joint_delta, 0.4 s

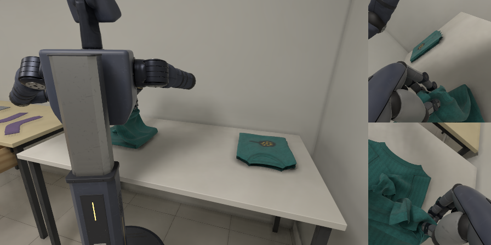R joints 75 33 -80 95 76 -67 2, 537 -62 167, -10 -17 -98, 50 84 -19, 1, tips 14 43 123, 16 60 125, 3 59 126, -13 52 122, -28 54 109. L joints 55 45 -72 115 110 -53 -57, 356 13 167, -11 -34 -93, 28 89 -36, 1, tips 20 -42 122, 27 -58 126, 3 -58 125, -13 -53 122, -27 -53 110. Torso joints 742. Base. Camera -786 -266 539, 94 -9 -34, -9 -100 1

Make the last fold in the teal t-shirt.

R478414481405468519506499t506531483i504479491m501489495r500500500l500500500 L443536520431573473352499t500470483i493521491m501512494r501501499l500500500 B500500500
